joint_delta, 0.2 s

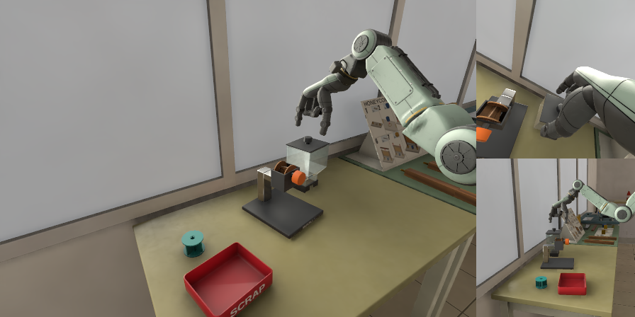R joints 10 33 92 17 -90 -6, 746 -28 1019, 0 17 -99, 100 8 2, 59, tips 19 4 149, 20 112 151, 8 53 90, -14 48 80. Torso joints 677. Base. Camera 140 484 1260, 84 -36 -41, -41 -91 -5

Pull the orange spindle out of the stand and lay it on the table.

R483460570458478661494t500505500i500494499m500500500r500500500 B500500500
